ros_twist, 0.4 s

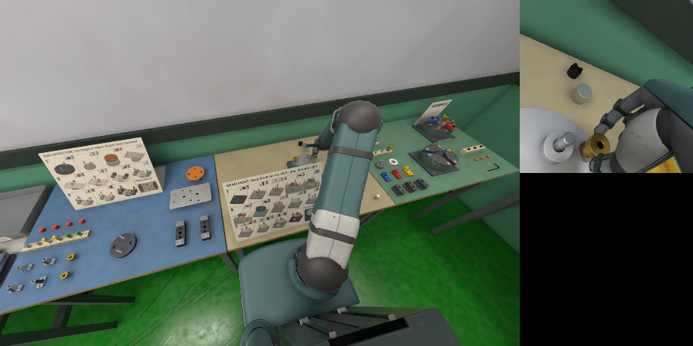R 615 -284 99, 0 1 -100, 87 -49 0, 10, tips 8 29 125, 21 63 125, 7 45 69. Base. Camera 13 158 818, 59 -12 -80, -20 -98 0

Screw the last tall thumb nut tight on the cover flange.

twist: {linear: {x: 0.000, y: 0.000, z: 0.000}, angular: {x: 0.00, y: 0.00, z: 0.00}}
gripper: {position: 0.015}
thumb: {thumb_x: -0.003, thumb_y: -0.038, thumb_z: 0.007}
index: {index_x: -0.010, index_y: 0.035, index_z: 0.010}
middle: {middle_x: 0.000, middle_y: 0.000, middle_z: 0.000}
cmd_vel: {linear: {x: 0.000, y: 0.000}, angular: {z: 0.000}}
